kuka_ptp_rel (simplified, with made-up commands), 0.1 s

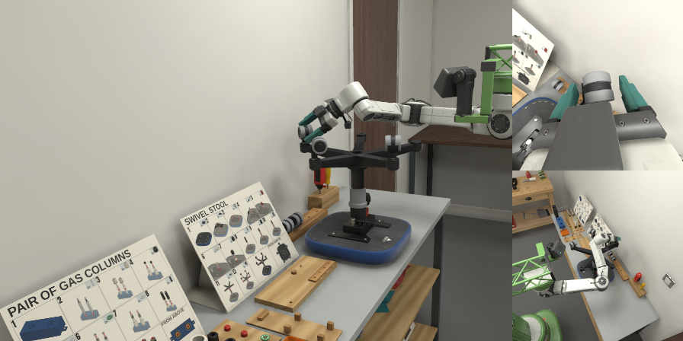R joints 25 89 -79 107 43 -78 26, 981 224 418, 78 22 -59, 58 -62 53, 77. Torso joints 403. Base. Camera 180 1740 729, 55 -80 -25, -83 -55 -6

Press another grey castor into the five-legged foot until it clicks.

PTP_REL {A1 0.09, A2 0.09, A3 0.08, A4 0.21, A5 0.10, A6 -0.13, A7 0.06}
GRIP(79.8)
